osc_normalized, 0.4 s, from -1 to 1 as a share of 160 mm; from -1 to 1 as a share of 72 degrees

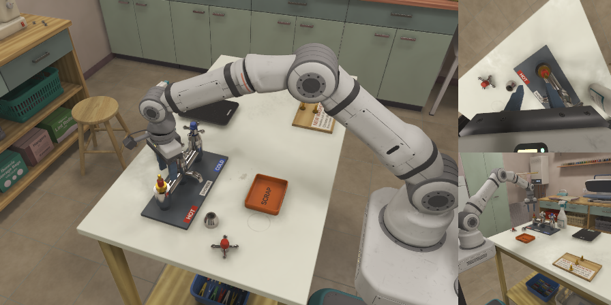R 717 101 179, 1 0 -100, 86 -50 1, 45. Base. Camera 279 728 900, 28 -70 -66, -93 -36 -1

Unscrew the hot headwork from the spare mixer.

[0.162, -0.002, -0.012, 0.002, -0.002, 0.082, 0.17, 0.000, 0.000, 0.000]
